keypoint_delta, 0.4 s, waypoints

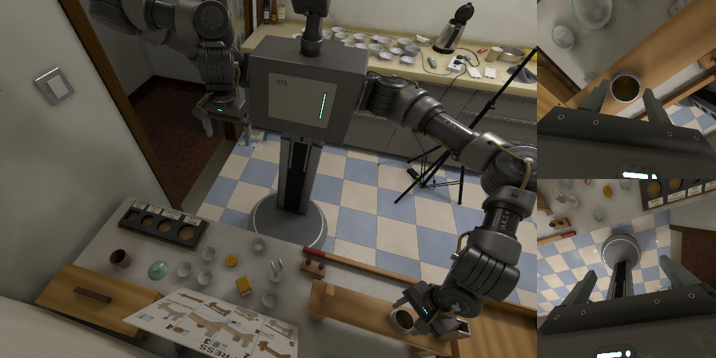R -112 472 541, 0 100 0, -95 0 32, 110. L 388 756 123, -15 99 -7, -39 1 92, 61. Base. Camera 924, 1 78 63, 100 -1 0

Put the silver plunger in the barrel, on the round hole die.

R500500500 L494465502502499507484501501 B500500500
